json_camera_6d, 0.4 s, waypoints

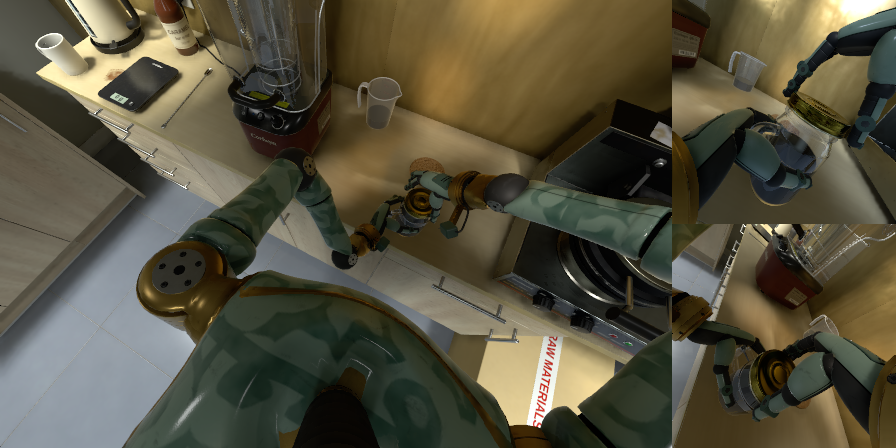R 186 -48 549, 1 39 92, -47 -81 35, 78, tips 13 -6 105, 18 85 106, 4 84 106. L 182 -21 609, 96 3 28, 9 92 -39, 65, tips 13 -2 105, 17 -79 106, 3 -79 105. Camera 610, 0 -39 -92
{"right": {"position": [0.186, -0.048, 0.549], "rotation": [-0.885, 0.432, -0.177, -0.466, -0.814, 0.346], "gripper": 0.078, "thumb": [0.013, -0.006, 0.105], "index": [0.018, 0.085, 0.106], "middle": [0.004, 0.084, 0.106]}, "left": {"position": [0.182, -0.021, 0.609], "rotation": [0.272, -0.399, -0.876, 0.086, 0.916, -0.391], "gripper": 0.065, "thumb": [0.013, -0.002, 0.105], "index": [0.017, -0.079, 0.106], "middle": [0.003, -0.079, 0.105]}}

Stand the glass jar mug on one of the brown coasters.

{"right": {"position": [0.187, -0.045, 0.548], "rotation": [-0.565, 0.759, -0.325, -0.825, -0.519, 0.222], "gripper": 0.078, "thumb": [0.013, -0.007, 0.104], "index": [0.018, 0.084, 0.106], "middle": [0.004, 0.085, 0.105]}, "left": {"position": [0.182, -0.021, 0.609], "rotation": [0.273, -0.402, -0.874, 0.096, 0.915, -0.391], "gripper": 0.050, "thumb": [0.016, -0.047, 0.095], "index": [0.017, -0.048, 0.103], "middle": [0.004, -0.063, 0.103]}}
